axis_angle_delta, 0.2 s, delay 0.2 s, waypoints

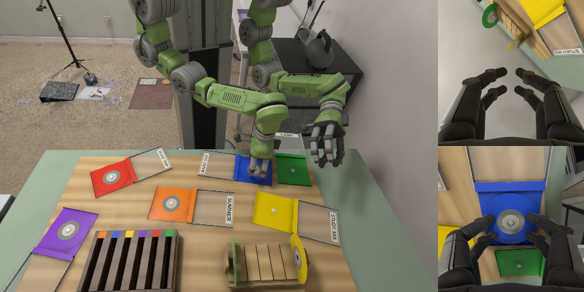R 452 6 33, 0 0 -100, -86 51 -1, 54, tips 18 -36 146, 18 34 146, -18 34 146, -18 -34 146. L 600 110 194, 75 -59 -29, 24 66 -71, 13, tips 18 15 146, 18 -14 146, -18 -15 146, -18 14 146. Base. Camera 832 -314 662, -61 28 -75, 38 93 4

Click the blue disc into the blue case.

right position: -0.1 -0.1 -0.5; rotation: 0.26 0.55 -0.79 0.7; gripper: 5.7; thumb: 0.0 0.0 0.0; index: 0.0 0.3 0.0; middle: 0.0 0.3 0.0; ring: 0.0 -0.3 0.0
left position: 0.0 0.0 0.0; rotation: -0.35 -0.94 0.01 0.1; gripper: 1.2; thumb: 0.0 0.0 0.0; index: 0.0 0.0 0.0; middle: 0.0 0.0 0.0; ring: 0.0 0.0 0.0
base: 0.0 0.0 0.0
